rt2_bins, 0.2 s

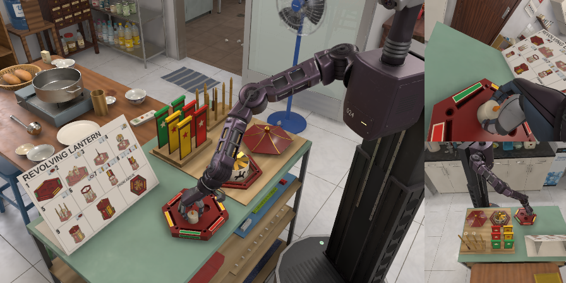R 624 -125 46, 2 3 -100, 96 -26 1, 30, tips 13 14 105, 20 57 106, 5 57 105, -9 35 47, -18 35 43. Base. Camera 894 700 1049, -30 -72 -62, -92 39 0

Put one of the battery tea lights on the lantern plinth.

0 128 128 124 128 128 128 207 128 128 128 128 128 128 128 128 128 128 128 128 128 128 128 128 128 128
